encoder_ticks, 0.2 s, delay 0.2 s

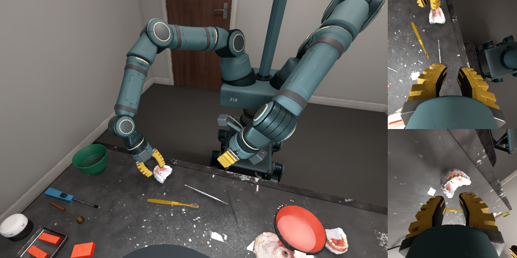R joints 35 59 15 72 -8 53 -72, 610 -338 60, 1 45 -89, -76 58 28, 28. L joints -17 58 -2 76 14 55 76, 598 -80 190, -18 -45 -88, -92 39 -1, 23. Torso joints 113. Camera 993 -53 618, -73 -24 -64, -30 95 -2
2441,2715,2215,2865,1963,2651,1234,28,1851,2710,2025,2911,2207,2673,2912,23,113

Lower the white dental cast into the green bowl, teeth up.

2418,2731,2210,2893,1881,2560,1136,27,1851,2710,2025,2911,2207,2673,2912,21,113
